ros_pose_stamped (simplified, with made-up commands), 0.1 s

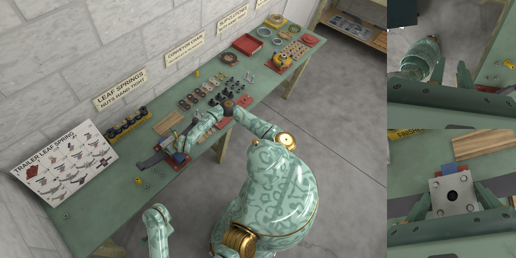R 618 -65 123, 59 -17 -79, -28 -96 -1, 89. L 383 328 245, 0 0 -100, 96 -28 0, 27. Base. Camera 198 398 1268, 27 -46 -85, -86 -51 0
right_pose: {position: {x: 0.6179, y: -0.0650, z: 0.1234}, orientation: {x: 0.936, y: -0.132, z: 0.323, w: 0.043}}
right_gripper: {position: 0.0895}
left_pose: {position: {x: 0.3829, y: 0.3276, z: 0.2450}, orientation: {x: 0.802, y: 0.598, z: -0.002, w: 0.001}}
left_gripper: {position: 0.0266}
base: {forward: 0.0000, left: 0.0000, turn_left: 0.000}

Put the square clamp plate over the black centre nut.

right_pose: {position: {x: 0.6175, y: -0.0652, z: 0.1186}, orientation: {x: 0.936, y: -0.132, z: 0.324, w: 0.043}}
right_gripper: {position: 0.0794}
left_pose: {position: {x: 0.3827, y: 0.3275, z: 0.2452}, orientation: {x: 0.802, y: 0.598, z: -0.001, w: 0.001}}
base: {forward: 0.0001, left: 0.0000, turn_left: 0.000}
